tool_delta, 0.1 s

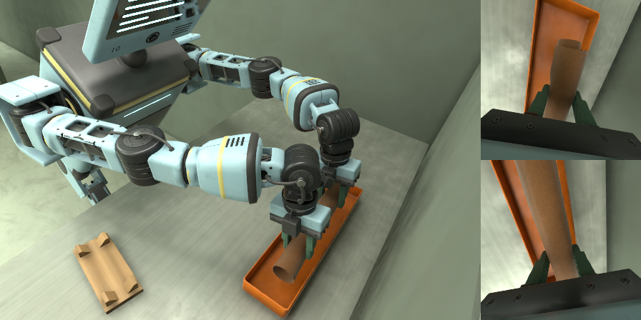R 173 582 408, 16 98 -13, 80 -20 -56, 42. L 277 581 556, 17 98 -12, 80 -21 -57, 41. Base. Camera 667, 5 64 76, 100 -8 0

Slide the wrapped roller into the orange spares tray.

R501496516500500500490 L500496517500500500490 B500500500
